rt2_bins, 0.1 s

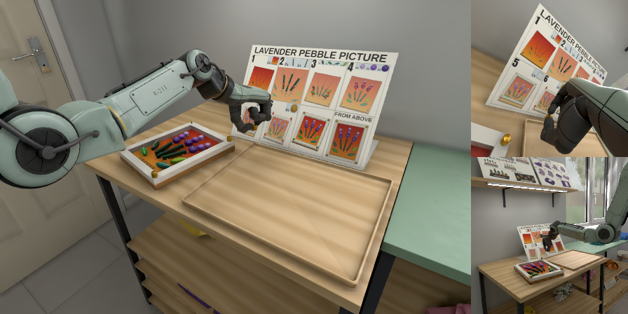R 706 -148 82, 18 -14 -97, 79 -56 23, 2, tips 22 41 129, 24 69 131, 8 54 78, -13 50 69. Base. Camera 50 -395 416, 77 37 -52, 40 -91 -6

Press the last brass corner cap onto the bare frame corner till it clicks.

0 133 147 127 128 128 128 255 128 128 128 128 128 128 128 128 128 128 128 128 128 128 128
